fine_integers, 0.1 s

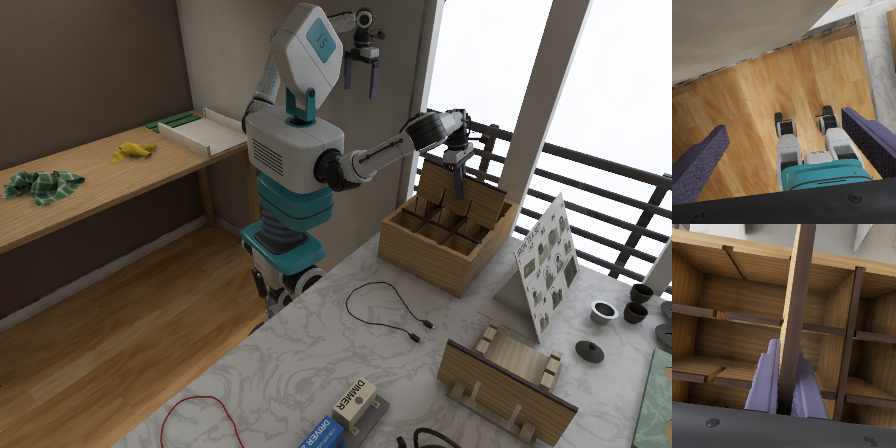R 406 -443 234, 5 -27 -96, -98 -17 -1, 10. L 429 96 434, 0 0 -100, 0 -100 0, 128. Base. Camera -735 -1066 982, 55 60 -59, 75 -66 4
40554,-44262,23360,22590,-18964,3213,988,42927,9579,43417,31404,-12,10,12800,0,0,0

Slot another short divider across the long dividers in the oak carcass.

40545,-44404,22761,22589,-18972,3211,0,42893,9616,43431,31401,-11,17,12800,-2,1,0
